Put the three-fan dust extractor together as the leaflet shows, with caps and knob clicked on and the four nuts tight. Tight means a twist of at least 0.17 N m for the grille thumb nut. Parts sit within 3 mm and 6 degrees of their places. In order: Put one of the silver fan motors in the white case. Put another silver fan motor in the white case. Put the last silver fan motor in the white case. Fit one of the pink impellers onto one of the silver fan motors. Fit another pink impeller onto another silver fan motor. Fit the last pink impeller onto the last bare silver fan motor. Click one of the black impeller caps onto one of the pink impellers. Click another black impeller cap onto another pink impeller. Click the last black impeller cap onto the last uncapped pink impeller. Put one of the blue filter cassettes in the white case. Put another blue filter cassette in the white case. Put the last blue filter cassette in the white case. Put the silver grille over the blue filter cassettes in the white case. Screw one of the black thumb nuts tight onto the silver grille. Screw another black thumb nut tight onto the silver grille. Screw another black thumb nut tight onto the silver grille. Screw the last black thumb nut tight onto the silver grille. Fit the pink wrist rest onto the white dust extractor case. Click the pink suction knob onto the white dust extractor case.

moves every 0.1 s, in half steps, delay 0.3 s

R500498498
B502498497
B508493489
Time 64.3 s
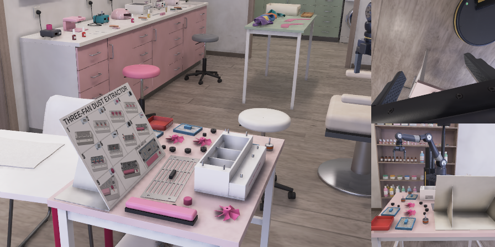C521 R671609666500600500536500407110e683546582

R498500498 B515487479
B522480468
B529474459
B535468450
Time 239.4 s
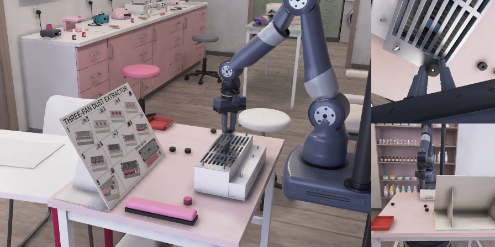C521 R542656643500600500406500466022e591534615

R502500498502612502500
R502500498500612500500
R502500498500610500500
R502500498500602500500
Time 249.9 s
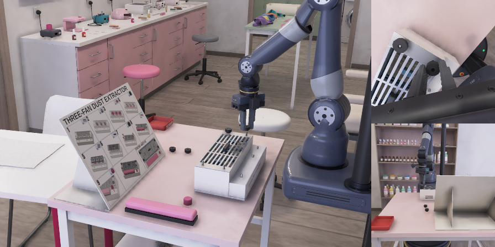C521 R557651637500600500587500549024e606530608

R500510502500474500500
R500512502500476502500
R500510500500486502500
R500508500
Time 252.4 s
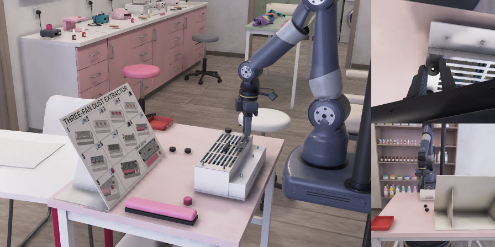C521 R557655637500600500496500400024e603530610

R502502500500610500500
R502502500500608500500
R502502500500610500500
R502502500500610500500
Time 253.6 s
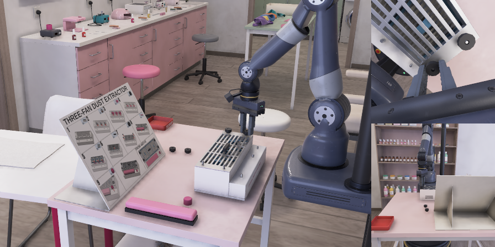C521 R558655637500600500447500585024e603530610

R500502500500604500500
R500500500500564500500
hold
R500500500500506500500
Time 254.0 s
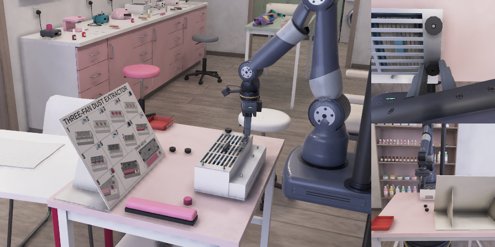C521 R558655637500600500514500599024e603530610

R500500500500502500500
hold
R500500500500500500515
R500500500500500500506
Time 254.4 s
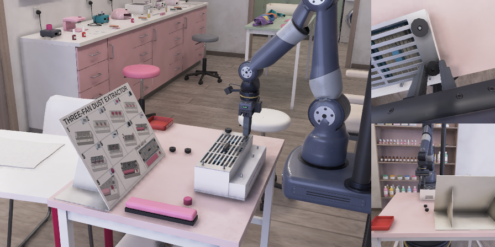C521 R558655637500600500533500594024e603530609

hold
hold
R500500502500492500516
R500500502500454500500
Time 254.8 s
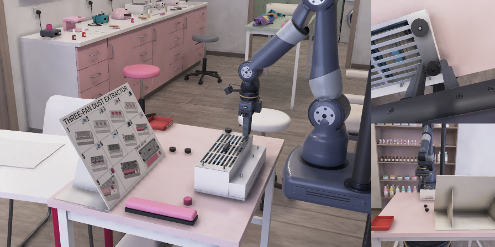C521 R558655637500600500533500594030e603530609

R500500500500412500500
R500500500500394500500
R502500500500390500500
R502500500500390500500
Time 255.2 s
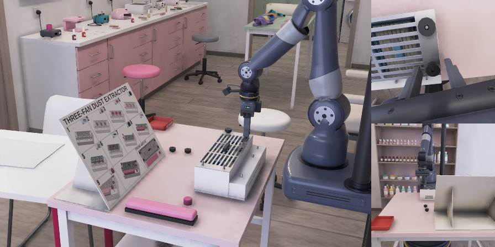C521 R557655637500600500500500600046e603530610

R500500500500390500500
R500500500500390498500
R500500502500390498500
R500500502498390500500
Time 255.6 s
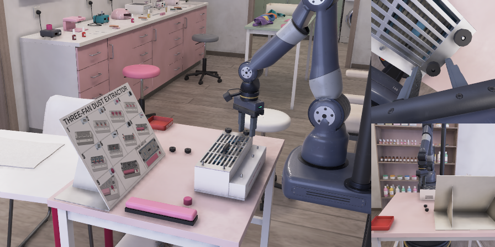C521 R558656637500600500433500575046e603530610

R502498500498390500500
R502498500500390500500
R500500500500390500500
R500500500500392500500
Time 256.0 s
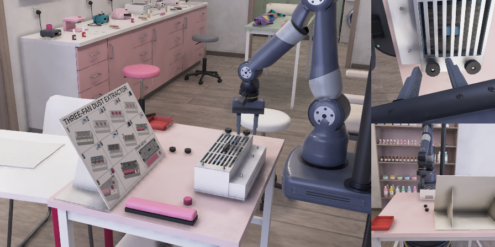C521 R558656637500600500400500491046e603530610

R500500500500390500500
R502500500500388500500
R502500502500390500500
R500500502500390500500
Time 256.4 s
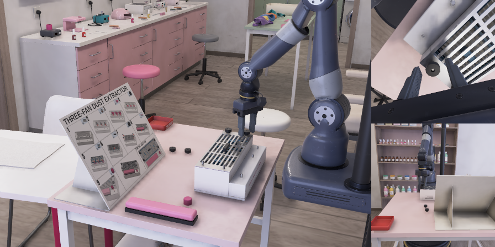C521 R557656637500600500440500420046e603530610

R500500500500390498500
R500500500500390498500
R500498500500392500500
R500498500498388500500
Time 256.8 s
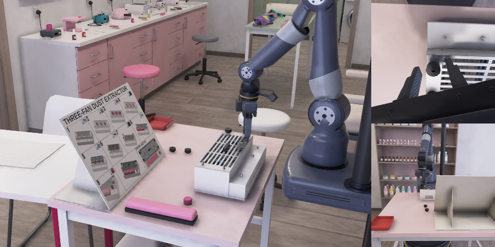C521 R557656637500600500519500402046e603530610

R502500500500394500468
R502500502500414500500
R500500502500446500500
R500500500500514500500
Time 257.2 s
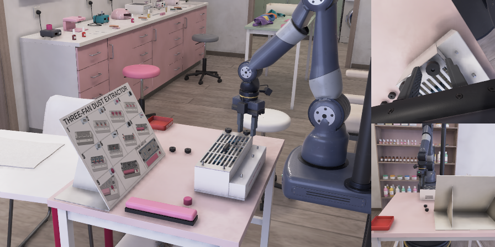C521 R557656637500600500585500447042e603530610

R500500500500576500500
R500500500500606500500
R500500500500612500500
R500500500500610500500
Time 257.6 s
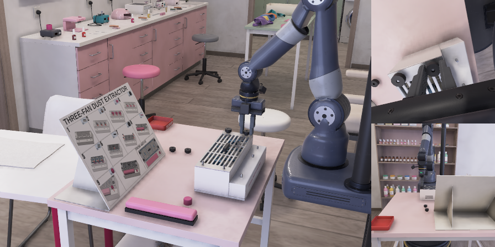C521 R558656637500600500588500452024e603530610

R500500500500612500500
R500500500500612500500
R500500500502612500500
R500500500502610500500
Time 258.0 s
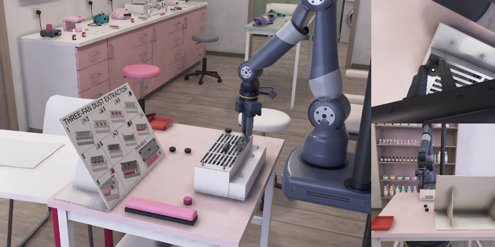C521 R558656637500600499513499401024e603531610

R500500500500610500500
R500500500500612500500
R500500500502612500500
R500500500502610500500
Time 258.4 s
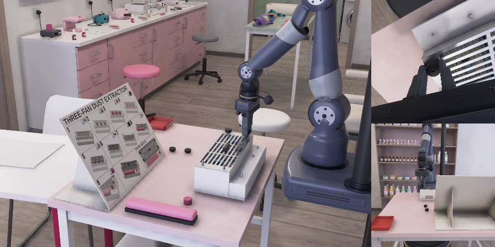C521 R558656637500600499435500424024e603531610

R500500500500610500500
R500500500500612500500
R500500502500612500500
R500500500500610500500
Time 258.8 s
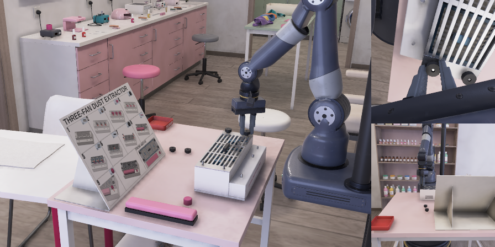C521 R558656637500600500401500487024e603531610

R500500500500610500500
R500500500500612500500
R500500500500612500500
R500500500500610500500
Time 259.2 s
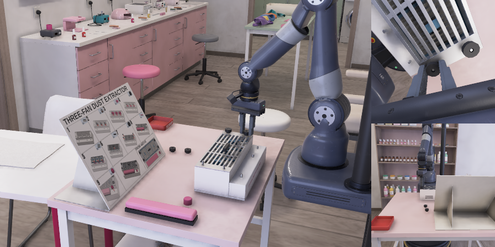C521 R557656637500600500431500572024e602531610

R502500500500604500500
R502500500500564500500
R502500500500522500500
hold
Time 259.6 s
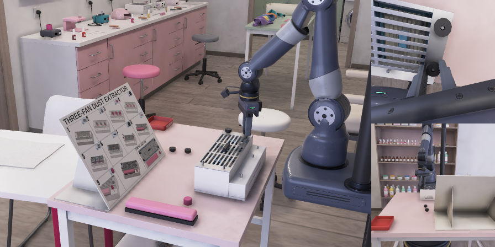C521 R557656637500600500506500600024e603531610

hold
R502500500500500500514
R502500500500500500506
hold
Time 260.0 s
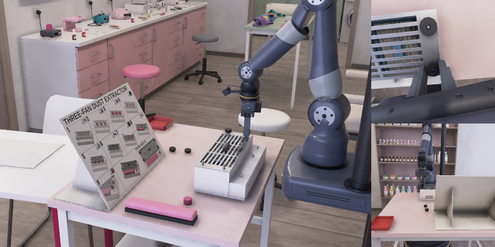C521 R557656637500600500516501599024e603530610

hold
R500500502500492500516
R500500502500454500500
R500500500500412500500
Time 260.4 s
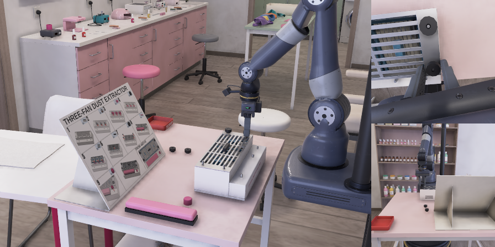C521 R558656637500600500516501599030e603530610

R500498500500394500500
R500498500500392500500
R500500500500390500500
R500500500500390500500
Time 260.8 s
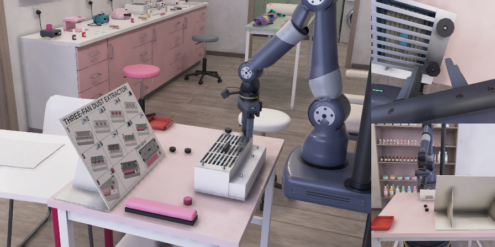C521 R558656637500600500472500596046e602531610

R500500500500390500500
R500500502500390500500
R502500502500390500500
R502500500500392500500
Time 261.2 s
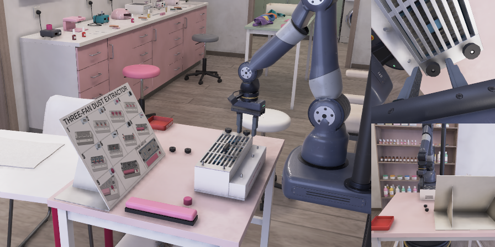C521 R557656637500600500410500544046e602531610

R500498500500390500500
R500498500500388498500
R500500500500390498500
R500500500498390500500
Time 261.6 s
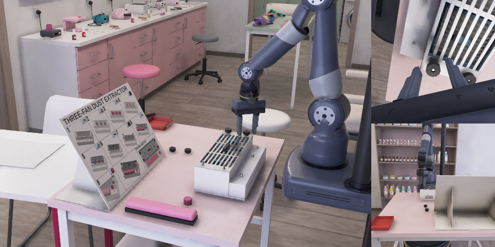C521 R557656637500600500411500454046e603530610

R500500502498390500500
R502500502500388500500
R502500500500390500500
R500498500500392500500
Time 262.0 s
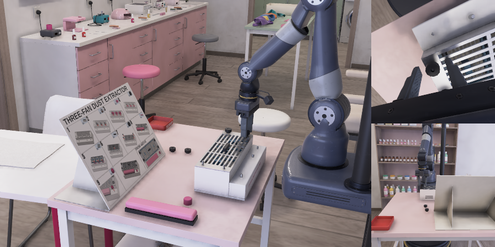C521 R557656637500600500474500403046e602531610

R500500500500392500500
R500500500500388500500
R502500500500390500500
R502498500500394500468
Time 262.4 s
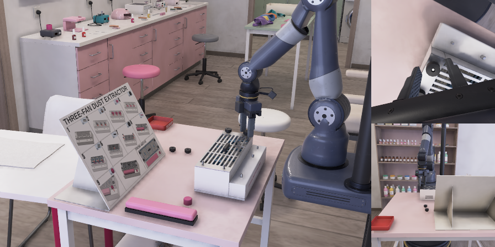C521 R557656637500600500554500416046e602531610

R500500502500414500500
R500500502500444500500
R500500500500514500500
R500500500500578500500
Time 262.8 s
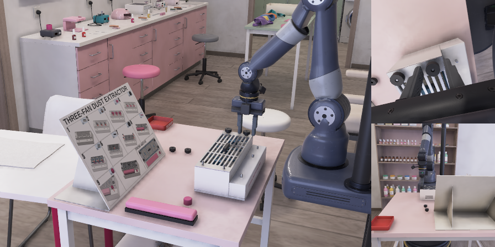C521 R557656637500600500597500476031e602531610

R500500500500606500500
R500500500500610500500
R500500500500610500500
R500500500500610500500
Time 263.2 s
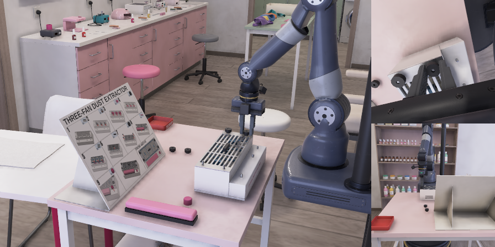C521 R558656637500600500580500440024e602531610

R500500500500610500500
R500500500500612500500
R500500500502612500500
R500500500502610500500
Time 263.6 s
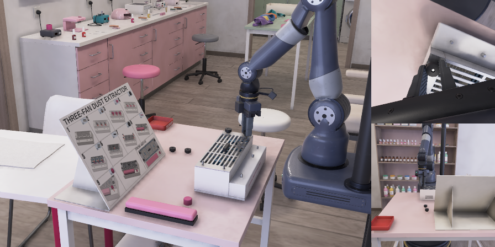C521 R558656637500600500520499402024e602531610

R500500500502612500500
R500500500500612500500
R500500500502610500500
R500500500502612500500
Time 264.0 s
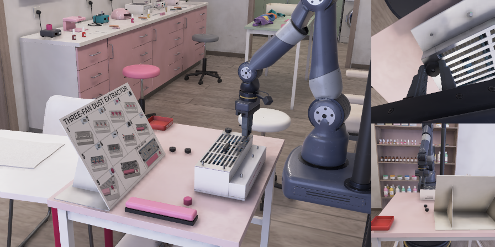C521 R558656637500600499432500427024e602531610

R500500500500612500500
R500500500500610500500
R500500500500610500500
R500500500500612500500
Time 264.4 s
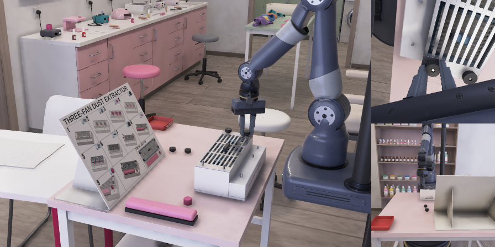C521 R558656637500600500400500501024e602531610

R500500500502612500500
R500500500502612500500
R500500500500610500500
R500500500500604500500
